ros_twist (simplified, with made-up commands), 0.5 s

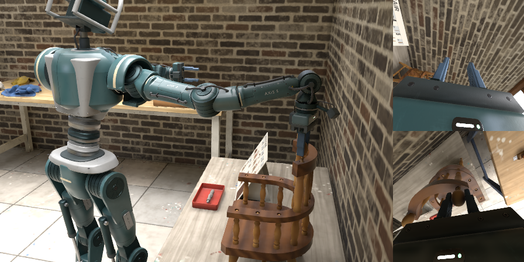R 152 -807 546, 0 0 -100, -100 -3 0, 29. L 659 -71 628, 29 -96 0, 0 0 100, 44. Base. Camera -907 -1137 965, 78 53 -32, 56 -83 0

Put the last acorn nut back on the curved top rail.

right_twist: {linear: {x: 0.000, y: -0.002, z: -0.026}, angular: {x: 0.00, y: 0.00, z: 0.01}}
right_gripper: {position: 0.000}
left_twist: {linear: {x: 0.000, y: 0.000, z: 0.000}, angular: {x: 0.00, y: 0.00, z: 0.00}}
left_gripper: {position: 0.044}
cmd_vel: {linear: {x: 0.000, y: 0.000}, angular: {z: 0.000}}
